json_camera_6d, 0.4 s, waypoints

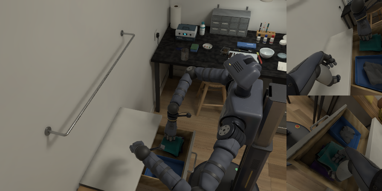R 205 270 1720, 14 50 85, -23 86 -46, 34, tips 15 23 125, 21 71 126, 4 71 125, -13 71 121, -27 74 109. L -11 327 1421, 3 68 73, 29 70 -66, 35, tips 15 -22 125, 21 -71 126, 4 -72 125, -13 -72 122, -28 -74 110. Base. Camera 1458, -6 -73 -68
{"right": {"position": [0.205, 0.270, 1.720], "rotation": [0.962, 0.135, -0.238, -0.234, 0.856, -0.462], "gripper": 0.034, "thumb": [0.015, 0.023, 0.125], "index": [0.021, 0.071, 0.126], "middle": [0.004, 0.071, 0.125], "ring": [-0.013, 0.071, 0.121], "little": [-0.027, 0.074, 0.109]}, "left": {"position": [-0.011, 0.327, 1.421], "rotation": [0.957, -0.231, 0.175, 0.288, 0.697, -0.657], "gripper": 0.035, "thumb": [0.015, -0.022, 0.125], "index": [0.021, -0.071, 0.126], "middle": [0.004, -0.072, 0.125], "ring": [-0.013, -0.072, 0.122], "little": [-0.028, -0.074, 0.110]}, "base": [0.000, 0.000, 0.000]}

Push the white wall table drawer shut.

{"right": {"position": [0.205, 0.264, 1.717], "rotation": [0.962, 0.135, -0.237, -0.234, 0.855, -0.462], "gripper": 0.034, "thumb": [0.015, 0.022, 0.125], "index": [0.021, 0.072, 0.126], "middle": [0.004, 0.072, 0.125], "ring": [-0.013, 0.072, 0.121], "little": [-0.027, 0.074, 0.109]}, "left": {"position": [-0.011, 0.328, 1.421], "rotation": [0.957, -0.231, 0.175, 0.288, 0.697, -0.657], "gripper": 0.034, "thumb": [0.015, -0.022, 0.125], "index": [0.021, -0.071, 0.126], "middle": [0.004, -0.072, 0.125], "ring": [-0.013, -0.072, 0.122], "little": [-0.028, -0.074, 0.110]}, "base": [0.000, 0.000, 0.000]}
